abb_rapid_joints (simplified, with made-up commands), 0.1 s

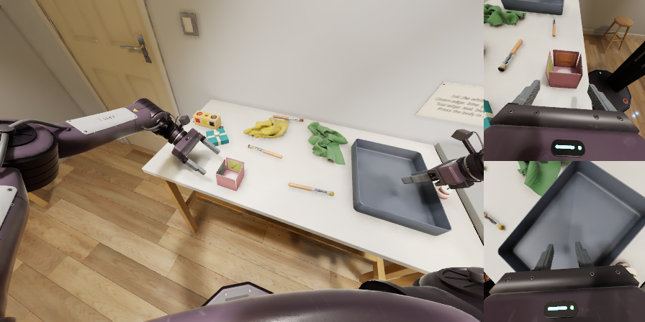R joints 30 120 -60 95 -32 35 -100, 372 -608 94, 44 17 -88, 25 -97 -6, 42. L joints 96 18 -123 54 -38 76 -147, 565 34 78, -42 -70 -58, -86 51 0, 96. Torso joints 617. Base. Head -9 48. Camera 133 -15 546, 66 -10 -75, -16 -99 0
T_ROB_R: MoveAbsJ [30.2,119.7,-60.3,95.5,-31.6,35.0,-99.8], v10, fine, tool0;
T_ROB_R: g_MoveTo 42.3;
T_ROB_L: MoveAbsJ [95.9,17.8,-123.5,53.6,-38.0,75.8,-147.5], v10, fine, tool0;
T_ROB_L: g_MoveTo 95.7;
Set_torso [616.7];
Set_base [0.0,0.0,0.0];
Set_head [-9.1,48.0];

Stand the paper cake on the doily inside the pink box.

T_ROB_R: MoveAbsJ [25.4,117.8,-57.8,86.5,-34.0,37.2,-100.6], v400, fine, tool0;
Set_base [-0.1,-0.2,0.0];
Set_head [-9.0,47.9];
